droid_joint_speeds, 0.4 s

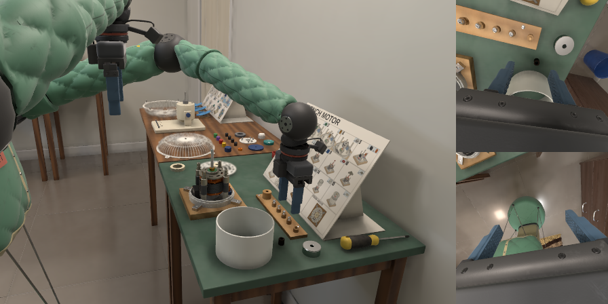R joints 127 54 -86 132 -51 99 -98, 454 -184 368, 0 0 -100, 0 -100 0, 110. L joints 109 1 -113 71 116 -76 68, 847 -202 110, -1 0 -100, 9 -100 -1, 60. Torso joints 516. Camera 512 -947 540, 21 91 -35, 98 -22 3

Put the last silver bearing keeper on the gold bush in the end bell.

[0.01, -0.01, 0.00, 0.00, 0.01, 0.00, 0.00, 0.00, -0.22, -0.34, -0.03, -0.60, 0.00, -0.05, -0.20, 0.46, -0.003]
